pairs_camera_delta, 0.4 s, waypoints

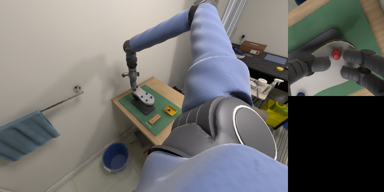R -87 -68 1036, 0 72 70, -16 -69 71, 16, tips 0 -20 158, 15 19 161, -15 18 160. Base. Head -50 44. Camera 848, 0 -72 -70

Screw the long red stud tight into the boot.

position x=-2 y=-5 z=+1 rotation rx=-0.2 ry=-22.9 rz=-22.3 index index_x=+0 index_y=+0 index_z=+0 middle middle_x=+0 middle_y=+0 middle_z=+0 | base forward=+0 left=+0 turn_left=+0.0
